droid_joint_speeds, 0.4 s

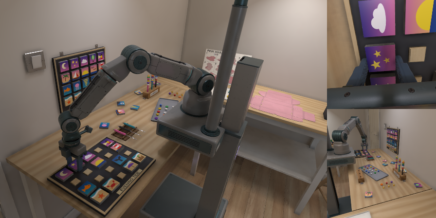R joints -59 64 2 73 -2 43 150, 375 543 828, 1 0 -100, -100 -3 -1, 49. Torso joints 592. Base. Camera -259 1006 1536, 40 -78 -48, -86 -50 9

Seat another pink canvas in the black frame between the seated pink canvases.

[0.00, 0.00, 0.00, 0.00, 0.00, 0.00, 0.00, 0.41, 0.000, 0.000, 0.000, 0.000]
